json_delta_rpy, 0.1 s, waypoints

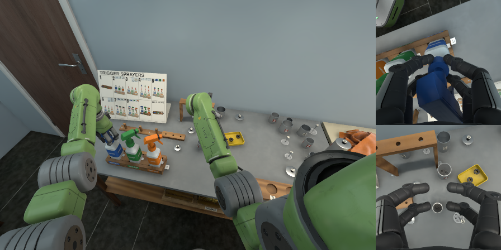R 622 -338 201, 41 -40 -82, -70 -71 0, 25, tips 18 -21 131, 18 21 131, -18 21 131, -18 -21 131. L 697 129 167, 0 0 -100, 81 59 0, 15, tips 19 16 145, 18 -15 145, -18 -15 146, -18 14 146. Base. Head -22 48. Camera 109 -30 808, 62 -25 -74, -37 -93 0

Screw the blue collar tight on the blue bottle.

{"right": {"position": {"x": -0.4, "y": 0.1, "z": 0.0}, "thumb": {"thumb_x": 0.0, "thumb_y": -0.2, "thumb_z": -0.1}, "index": {"index_x": 0.0, "index_y": 0.1, "index_z": -0.1}, "middle": {"middle_x": 0.0, "middle_y": 0.4, "middle_z": 0.0}, "ring": {"ring_x": 0.0, "ring_y": 0.0, "ring_z": 0.1}}, "left": {"position": {"x": -0.4, "y": 0.4, "z": 0.6}, "rotation": {"roll": 0.0, "pitch": 0.1, "yaw": 16.7}, "grip": 0.18, "thumb": {"thumb_x": 0.1, "thumb_y": 5.2, "thumb_z": 0.2}, "index": {"index_x": 0.0, "index_y": -4.8, "index_z": 0.0}, "middle": {"middle_x": 0.0, "middle_y": -4.9, "middle_z": 0.1}, "ring": {"ring_x": 0.0, "ring_y": 4.6, "ring_z": 0.0}}, "base": {"forward": 0.1, "left": 0.0, "turn_left": 0.0}, "head": {"pan": 0.4, "tilt": 0.1}}
